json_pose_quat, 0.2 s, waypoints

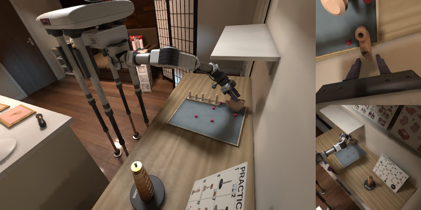R 859 340 105, 68 9 -73, -13 99 0, 44. Base. Camera 1012 -512 680, -57 56 -60, 76 63 -14
{"arm": {"position": [0.859, 0.340, 0.105], "rotation": [0.367, -0.058, 0.928, 0.025], "gripper": 0.044}, "base": [0.000, 0.000, 0.000]}

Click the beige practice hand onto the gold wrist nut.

{"arm": {"position": [0.859, 0.340, 0.085]}}
